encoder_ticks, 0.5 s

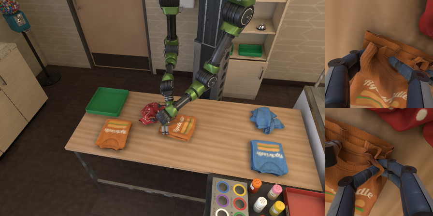R joints -32 -9 94 17 -46 154, 404 10 25, 3 3 -100, -64 -77 -4, 0, tips 0 -7 141, 12 6 144, -12 6 144. L joints -13 23 55 34 -103 54, 513 52 24, -4 -3 -100, -76 -65 4, 40, tips 0 29 146, 12 -28 147, -12 -28 147. Torso joints 745. Base. Camera 1169 664 1190, -50 -47 -73, -64 77 -6
1683,1950,3117,2241,1529,3804,0,0,-7,141,12,6,144,-12,6,144,1896,2308,2668,2434,873,2663,40,0,29,146,12,-28,147,-12,-28,147,745,0,0,2048

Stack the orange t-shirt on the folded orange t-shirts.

1683,1951,3116,2242,1529,3803,0,0,12,129,12,-13,134,-12,-11,135,1895,2313,2648,2433,885,2656,31,0,22,144,12,-22,145,-12,-23,145,745,0,0,2048
